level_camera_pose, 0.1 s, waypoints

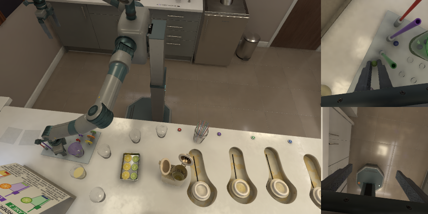R -738 805 1171, 0 100 0, 9 0 100, 128. L -612 1178 419, -12 99 -6, -41 0 91, 17. Base. Camera 1202, 1 83 55, 100 -1 0
R315701543500600500509500600128 L347795355488599494459500591017 B500500500

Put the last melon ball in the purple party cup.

R316701543500600500509500600128 L348788355487599494459500591015
